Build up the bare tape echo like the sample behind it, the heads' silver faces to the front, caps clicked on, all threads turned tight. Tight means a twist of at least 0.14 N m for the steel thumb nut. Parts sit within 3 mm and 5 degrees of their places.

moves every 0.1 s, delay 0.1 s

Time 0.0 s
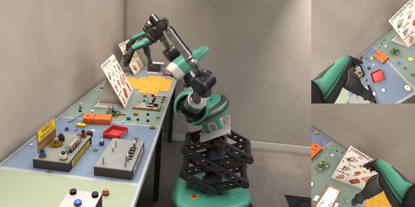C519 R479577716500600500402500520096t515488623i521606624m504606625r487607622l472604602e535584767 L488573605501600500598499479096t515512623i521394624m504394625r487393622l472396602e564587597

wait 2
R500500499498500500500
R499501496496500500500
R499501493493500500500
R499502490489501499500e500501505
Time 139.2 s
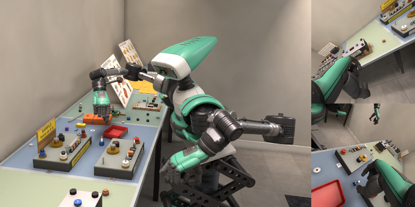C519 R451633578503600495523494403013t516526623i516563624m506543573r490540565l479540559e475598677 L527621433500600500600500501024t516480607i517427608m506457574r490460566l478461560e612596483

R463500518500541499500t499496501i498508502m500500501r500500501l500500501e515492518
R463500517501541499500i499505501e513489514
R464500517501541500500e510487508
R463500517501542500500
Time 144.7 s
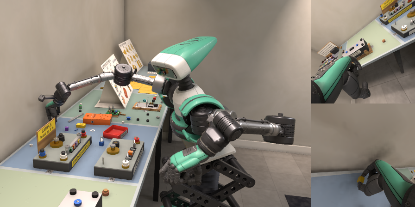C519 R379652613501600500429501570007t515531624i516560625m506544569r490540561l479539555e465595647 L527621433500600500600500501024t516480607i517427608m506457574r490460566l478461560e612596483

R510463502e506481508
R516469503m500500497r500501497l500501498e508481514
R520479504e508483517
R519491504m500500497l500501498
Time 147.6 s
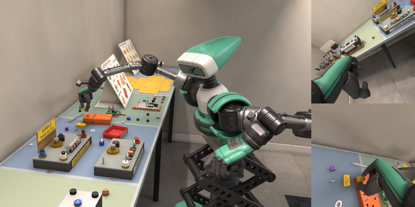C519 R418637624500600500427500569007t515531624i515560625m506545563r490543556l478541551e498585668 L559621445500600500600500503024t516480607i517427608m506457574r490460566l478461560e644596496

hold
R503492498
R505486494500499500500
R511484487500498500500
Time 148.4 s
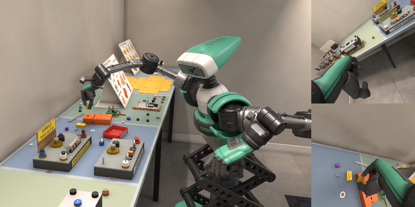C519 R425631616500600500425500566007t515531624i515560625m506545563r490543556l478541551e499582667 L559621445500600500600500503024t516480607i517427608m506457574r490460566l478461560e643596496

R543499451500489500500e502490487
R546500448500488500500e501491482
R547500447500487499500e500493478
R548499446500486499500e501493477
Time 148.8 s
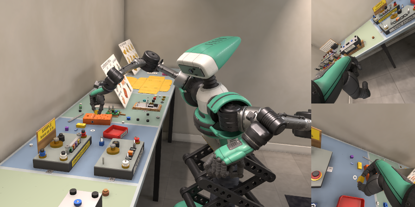C519 R441631597499600500416500554007t515531624i515560625m506545563r490543556l478541551e499579662 L559622445500600500600500503024t516480607i517427608m506457574r490460566l478461560e643596496

R548499446500486499500e501494472
R548499446500486500500e502495470
R548499446499486500500e504494466
R548501447499487500500e505496464
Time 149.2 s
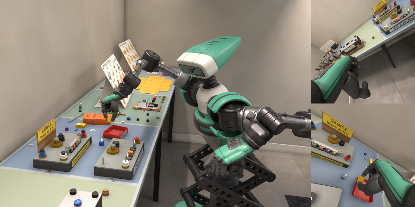C519 R460630575500600500407500537007t515531624i515560625m506545563r490543556l478541551e499576650 L559621445500600500600500503024t516480607i517427608m506457574r490460566l478461560e644595496

R547500448500488500500e508496461
R543503452500490499500
R538507457500491499500
R529512467499494500500
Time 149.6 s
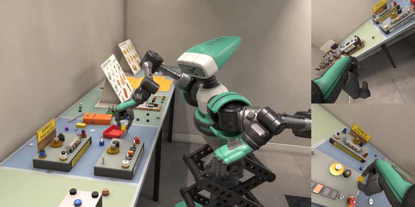C519 R478631555500600501402500521007t515531624i515560625m506545563r490543556l478541551e502575635 L560622445500600500600500503024t516480607i517427608m506457574r490460566l478461560e643596496

R521518477499496500500e499518477
R512520487499498500500e493524488
R506520494e491526493
R501514498e494516497 Le500503500
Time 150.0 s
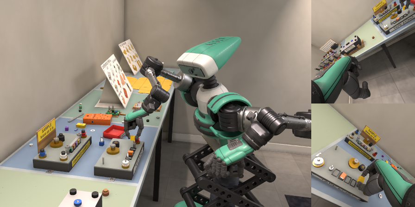C519 R487638544500600500401500515007t515531624i515560625m506545563r490543556l478541551e502581625 L560621444500600500600500503024t516480607i517427608m506457574r490460566l478461560e643596496

R500509500e497509499
R500501500e500500500
Re500500500
hold
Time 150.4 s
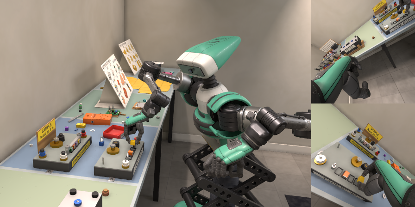C519 R487641543500600500401500515007t515531624i515560625m506545563r490543556l478541551e500585624 L559621444500600500600501503024t516480607i517427608m506457574r490460566l478461560e644596496

hold
hold
hold
hold
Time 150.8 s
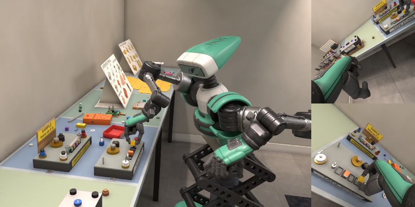C519 R488642543500600500401500515007t515531624i515560625m506545563r490543556l478541551e500585624 L559621445500600500600500503024t516480607i517427608m506457574r490460566l478461560e644596496

hold
Rt503514496i502488496
hold
hold
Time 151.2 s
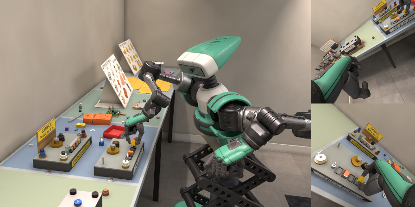C519 R488642543500600500401500515007t516531624i515560625m506545563r490543556l478541551e500585624 L559621445500600500600500503024t516480607i517427608m506457574r490460566l478461560e644596496

R500503501497500498500
R499507502493500495500
R499509504490500494500
R499509503490500494500
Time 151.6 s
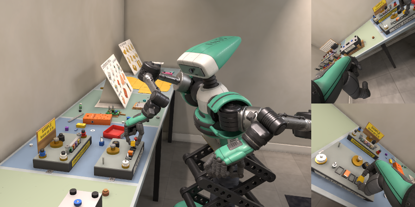C519 R488643543503600496401503515007t517531624i516561625m506545563r490543556l478541551e499586627 L560622444500600500600500503024t516480607i517427608m506457574r490460566l478461560e644596496

R500507502494500496500
R500504500
R500503500
R499503501
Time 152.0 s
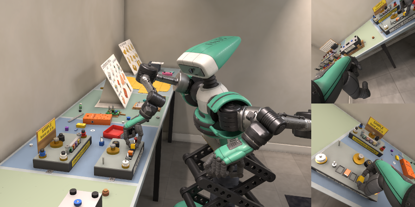C519 R488646544508599486402510514007t517531624i516561625m506545563r490543556l478541551e497590632 L559621445500600500600500503024t516480607i517427608m506457574r490460566l478461560e644596496

R499502502
R499501503t500514496
R498500502
R498500502
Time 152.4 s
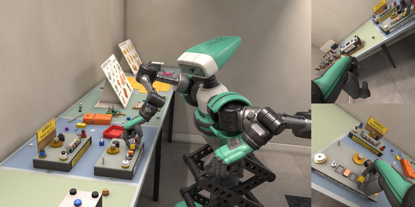C519 R487647544508599487402510514007t517531624i516561625m506545563r490543556l478541551e496590632 L559621445500600500600500503024t516480607i517427608m506457574r490460566l478461560e644596496

R500500501503500503500
R501501499507500505500
R501501498510500506500
R502502497510500506500
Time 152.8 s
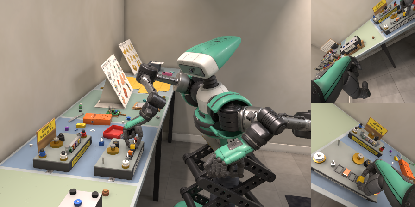C519 R487647544505599491401507514007t516531624i516560625m506545563r490543556l478541551e497589630 L560621445500600500600500503024t516480607i517427608m506457574r490460566l478461560e644596496

R502502498e503505488
R501502499502500502500e499511494
R500502500
hold
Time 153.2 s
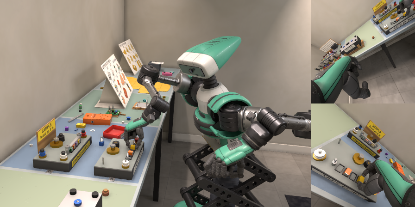C519 R487647544500600500401500515007t516531624i516561625m506545563r490543556l478541551e498591625 L559622445500600500600500503024t516480607i517427608m506457574r490460566l478461560e643596496

hold
R500497500
R500492500
R500492500
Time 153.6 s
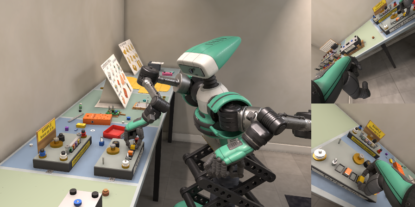C519 R487647544500600500401500515007t516531624i516561625m506545563r490543556l478541551e498591625 L559621445500600500600500503024t516480607i517427608m506457574r490460566l478461560e643596496

hold
hold
hold
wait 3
R500500501497500498500
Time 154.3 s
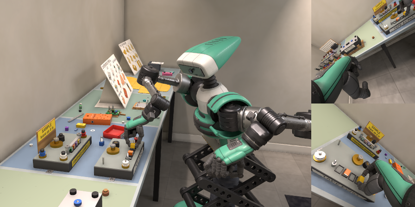C519 R487645544500600500401500515007t516531624i516561625m506545563r490543556l478541551e498590625 L559621445500600500600500503024t516480607i517427608m506457574r490460566l478461560e643596496

R500500501493500495500
R500500502490500493500
R500500502491499493500
R500501501494500496500
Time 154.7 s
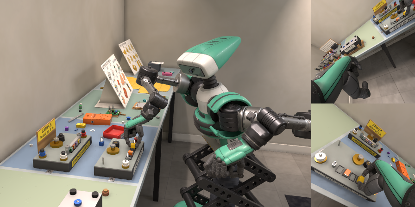C519 R488645544505600492401506514007t516531624i516561625m506545563r490543556l478541551e497592629 L559621444500600500600500503024t516480607i517427608m506457574r490460566l478461560e643596496

R500503500
R500503500
R500503500
R499502501
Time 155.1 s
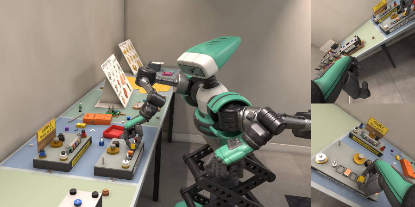C519 R488646544509599486402510514007t516531624i516561625m506545563r490543556l478541551e495594632 L559621444500600500600500503024t516480607i517427608m506457574r490460566l478461560e643596496

R498501502
R498501503
R499500502501499500500
R500500501504499502500
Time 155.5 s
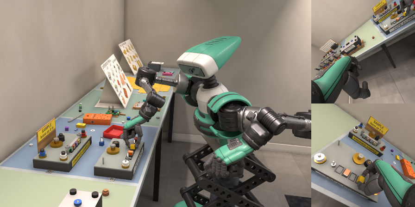C519 R487647544509599486402510514007t516531624i516561625m506545563r490543556l478541551e495594633 L559621445500600500600500503024t516480607i517427608m506457574r490460566l478461560e643596496

R501500499507500505500
R502501498509501506500
R502502497509500506500
R502502498506500504500
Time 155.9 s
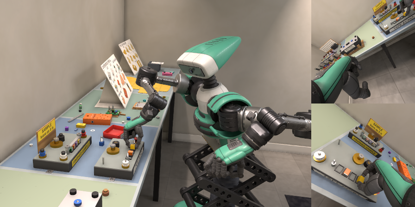C519 R487647544504600494401504514007t516531624i516561625m506545563r490543556l478541551e497593628 L560621444500600500600500503024t516480607i517427608m506457574r490460566l478461560e644596496

R501502499
hold
hold
R501501500t501510497i502490497
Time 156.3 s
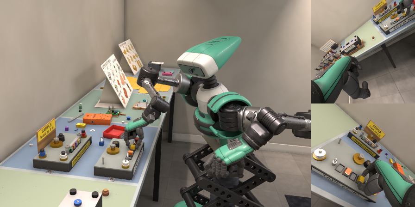C519 R487647544500600500401500514007t516531624i516561625m506545563r490543556l478541551e498592625 L559621445500600500600500503024t516480607i517427608m506457574r490460566l478461560e643596496

Rt500503499i500497499
Rt500499500i500501500
Rt500498500
Rt500498500i500502500
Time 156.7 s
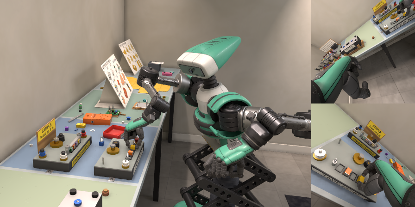C519 R488647544500600500401500514008t516530624i515562626m506545563r490543556l478541551e498592625 L559621445500600500600500503024t516480607i517427608m506457574r490460566l478461560e643596496

R501499500t500498500i500502500
R500494500t500495500i500506500m500500502r500499501l500499501e502493499
R500486500r500499502l501498503
R500477500t500498501m500499507r500498506l501498505
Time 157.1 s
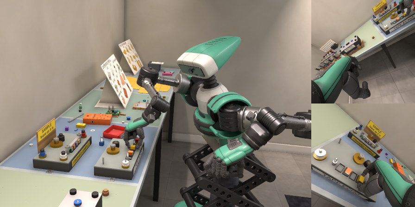C519 R488647544500600500401500514013t515528624i516565626m506545563r490543556l478541551e498591625 L559621445500600500600500503024t516480607i517427608m506457574r490460566l478461560e643596496

R501472500m500500506r500499504
R500473500t500501500m500500506r500497504
R500478500i500499500m500500502r500499505l500500502
R500487500m500500502
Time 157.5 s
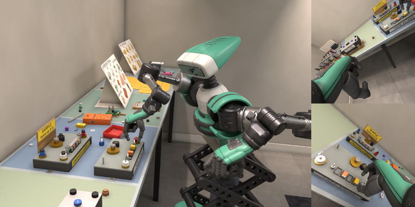C519 R488637544500600500401500514017t515525625i516569626m506544570r490541561l479539556e499587625 L559621445500600500600500503024t516480607i517427608m506457574r490460566l478461560e643596496

Rm500500502l500500502
hold
Ri499500500m500500502r500500501l500500502
hold
Rl501500501 B502500500
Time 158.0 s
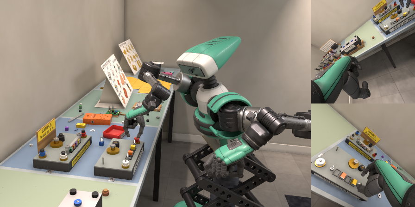C519 R488634544500600500401500514016t515526624i515569626m507544573r490540566l478539559e500586625 L559621445500600500600500503024t516480607i517427608m506457574r490460566l478461560e643596496

Rm500499501 B508502500
B517504500
B527506500
B534507501
